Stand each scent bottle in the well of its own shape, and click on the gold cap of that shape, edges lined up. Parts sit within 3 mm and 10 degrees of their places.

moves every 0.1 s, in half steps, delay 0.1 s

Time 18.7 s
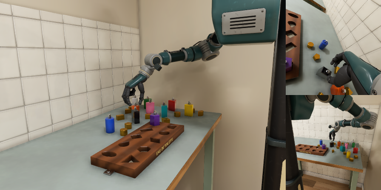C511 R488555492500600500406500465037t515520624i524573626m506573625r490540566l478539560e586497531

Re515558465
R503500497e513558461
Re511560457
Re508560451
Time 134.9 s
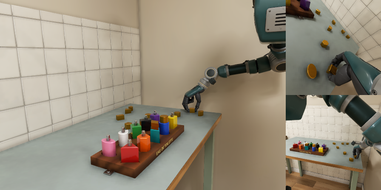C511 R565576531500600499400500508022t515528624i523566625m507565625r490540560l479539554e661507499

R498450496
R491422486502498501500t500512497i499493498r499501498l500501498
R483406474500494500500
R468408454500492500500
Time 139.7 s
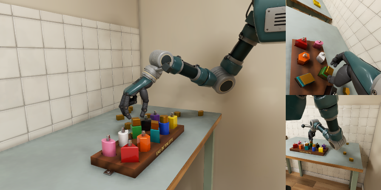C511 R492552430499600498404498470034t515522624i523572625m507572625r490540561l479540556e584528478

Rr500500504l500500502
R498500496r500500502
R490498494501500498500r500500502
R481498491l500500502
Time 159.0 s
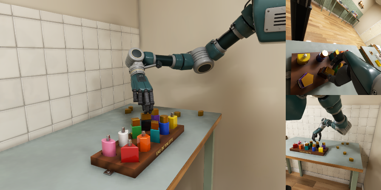C511 R502552447501600501529500404029t515525624i523569625m506569625r490540566l479539559e567506495

R505500476499500502500
R504504483
R502508489
R501514493
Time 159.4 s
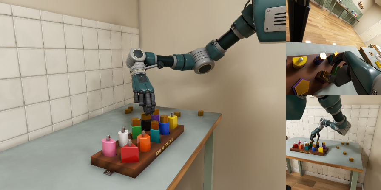C511 R503552442500600500529500404029t515525624i523569625m506569625r490540566l479539560e567507494

R501522496
R503532497
R503540497
R504540498t498501501i500500501
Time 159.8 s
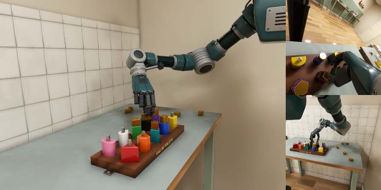C511 R503553442499600501529501404030t516524624i523569625m506569625r490540566l479539560e567507493

hold
Rt497502501
Rt497502502
R503536500494500495500
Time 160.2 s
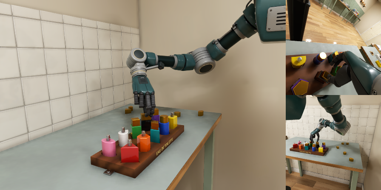C511 R503553442498600503529503404030t517524624i523569626m506569625r490540566l479539560e567507493

R504522498t496502501
R507506501t496502501
R517490514496498499500
R532474530497496500500t497500500i500502500m500502500
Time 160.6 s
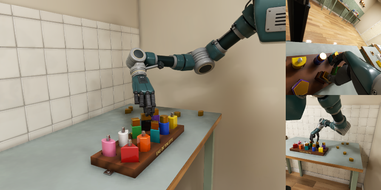C511 R504552443500600502530502405028t513526625i523569626m506569625r490540566l479539560e568507494

R555470550500492503500t500497499m500503500
R571478567502490504500t502497499
R579490577502488501500t502497499
R579496580498486499500
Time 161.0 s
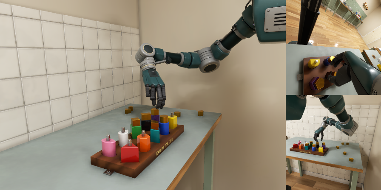C511 R517548457497600502536503407033t514523624i523571626m506572625r490540566l479539560e581506506

R578498578498482499500t501499500
R579500577500482497500
R579500577500482497500
R579500577500482497500e570470542
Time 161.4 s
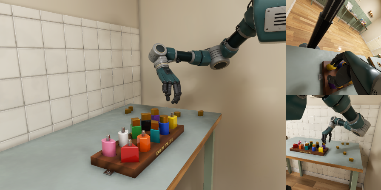C511 R532547472498600501546502411034t515522624i523571626m506572625r490540566l479539560e593504513

R578500578501480498500
R578498578501480498500
R578500578500482497500
R578502578500482497500
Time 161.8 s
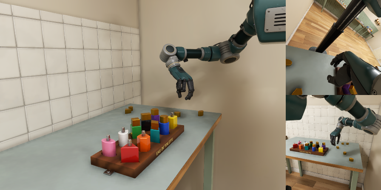C511 R548547489498600501558502419034t515522624i523571626m506572625r490540566l479539560e608498521

R579508577500482497500
R578516575501484498500
R573536571501486498500
R562554562500488500500
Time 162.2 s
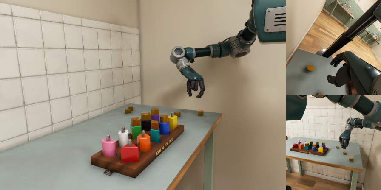C511 R565550506499600500568501426034t515522624i523571626m506572625r490540566l479539560e622490525

R544568544501490498500
R526570525501492498500
R513556509
R506536502
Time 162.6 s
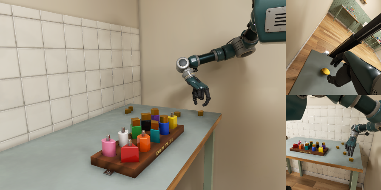C511 R573564515500600499573500431034t515522624i523571626m506572625r490540566l479539560e628490525

R501516498
hold
R500500497
hold
R501502496
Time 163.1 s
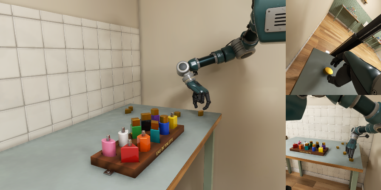C511 R573568515500600500573500431034t515522624i523571626m506572625r490540566l479539560e627492524

R501518496
R501536496t500503500i500496500m500498500
R503538497t500508500i500490500m500492500
R503528497t500512500i500487500m500488500
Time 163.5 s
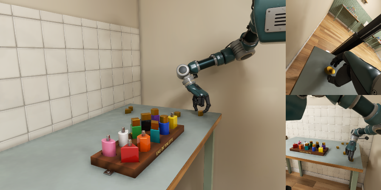C511 R573573515500600500573500431031t515523624i523569626m506571625r490540566l479539560e627494523

R503514497t500511500i500493499m500488500
Rt500501500i500498499m500495500
R500502497t500504499i499496499m500499499
Rt501510496i499493498m500497497r500500498l500500498
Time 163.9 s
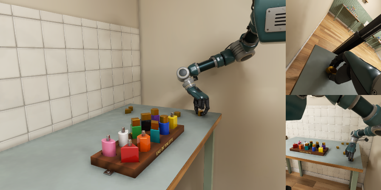C511 R574575515500600500573500431019t515528625i524562626m506562626r490540566l479539560e626495522

Rt502516495i499491498m500495497r500500497l501500497
hold
Rr500500497l501501497
Ri498491497r500500497
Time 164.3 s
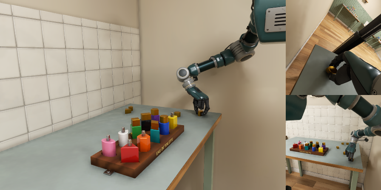C511 R573576515500600500573500431017t515529624i524561626m507562625r490540563l479539557e626496522

Rl501500498
Rr500500497l500500498
hold
R500496497r500501497l500500498
R500476497
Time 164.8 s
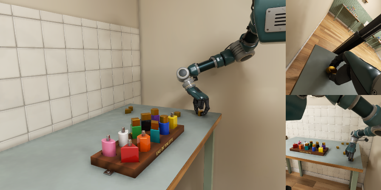C511 R573576515500600500573500431017t515529624i524561626m507562625r490540559l479540554e626496522

R498450496r500501498l500501498
R494422489500506500500
R486404480500512500500e510462516
R472400465500516500500r499501499l500501499
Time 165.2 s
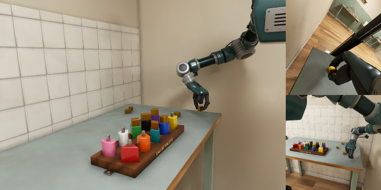C511 R573566514500600500572500430017t515529624i524561626m507562625r490541557l478541552e628492524

R460412449500518500500
R446434434500522500500
R437454424498524499500
R430476416497526500500
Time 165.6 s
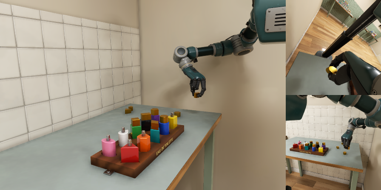C511 R565548505500600501562501421017t515529624i524561626m507562625r490542556l478541551e625489526

R430490413499526502500
R430496413500528500500
R430498413500530500500
R429500414500532500500
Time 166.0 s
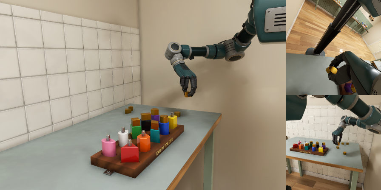C511 R550544487500600500545500411017t515529624i524561626m507562625r490542556l478542551e613496523

R430500413499532502500
R430500413499532502500e444524473
R430500413502532501500
R429500414502532501500
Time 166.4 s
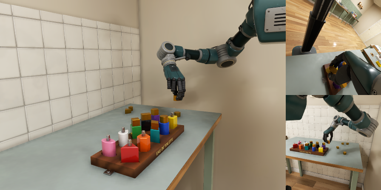C511 R533545467501600500520500402017t515529624i524561626m507562625r490542556l478542551e598504515

R429500411499532502500
R430500413499534502500
R430500413502534501500
R429498414502532501500
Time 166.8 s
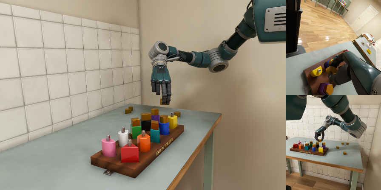C511 R519545451501600500499500400017t515529624i524561626m507562625r490542556l478542551e588508508

R429498414500530503500
R430500413500530503500
R430500413500530500500
R429500414500528500500
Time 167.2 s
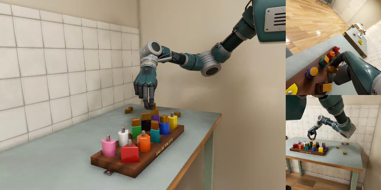C511 R502544430500600500474500403017t515529624i524561626m507562625r490542556l478542551e572511493

R429500414500526503500
R430502416500524503500
R432504414502522501500
R432508417502520501500e440476432
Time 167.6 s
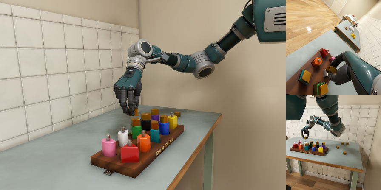C511 R489544414501600500458500409017t515529624i524561626m507562625r490542556l478542551e562511482

R436512421502518501500e440458448
R449520440500512503500e450458460
R465526459500508503500e467468468
R483528480e483484483
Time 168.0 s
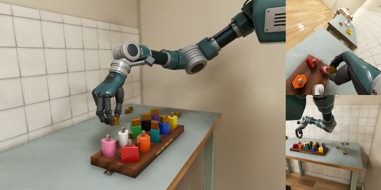C511 R475547398501600501447501415017t515529624i524561626m507562625r490542556l478542551e550504470

R497522495e494494495
R502512501e499498502
hold
hold
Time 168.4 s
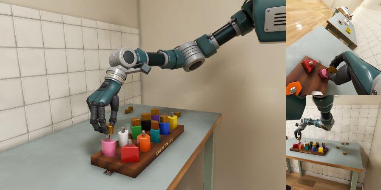C511 R473552395500600501446501416017t515529624i524561626m507562625r490542556l478542551e548502468

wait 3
R503500500
R504500501t503515495m499495498r500501500
hold
hold
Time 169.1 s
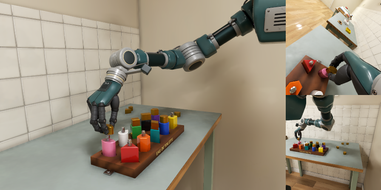C511 R473552395500600501446500416017t515529624i524561626m507562625r490542556l478542551e548502468

R501498498
hold
R501504498
R502512501500502497500e497496497
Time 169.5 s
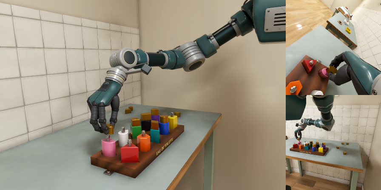C511 R473552396500600501446500416017t515530624i524561626m506562625r490543556l478542551e548502468

R502516501498502496500e494492500
R500514500e494492500
R501510498e497494500
hold
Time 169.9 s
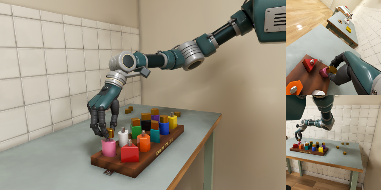C511 R473555396502600500445501416017t515530624i524561626m506562625r490543556l478542551e548501468

hold
hold
R502504501496498499500
R502510501494496498500e497498500
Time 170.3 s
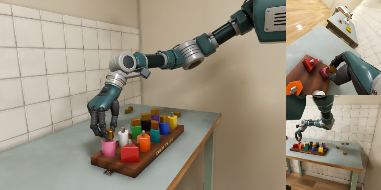C511 R473555396502600499445501416017t515530624i524561626m506562625r490543556l478542551e548500468

R502512501494494498500e494492500
R500508500t502511498i499493498m500496499e493490499
Rt501504499i500498499m500499499e496492499
R503502497t500499500i500501500m500501500
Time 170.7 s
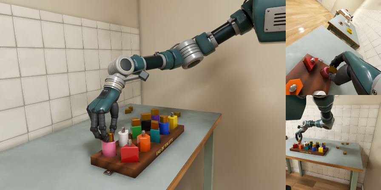C511 R473557396503600496448498415017t515529624i524561626m506562625r490543556l478542551e547499468

R503500500m500502500e495490503
R503496500t500499500i500502500m500502500e492486506
R503486500t500498500i500503500m500503500e491484508
R501476498t500495500i500507500m500505500r500499501l500499501
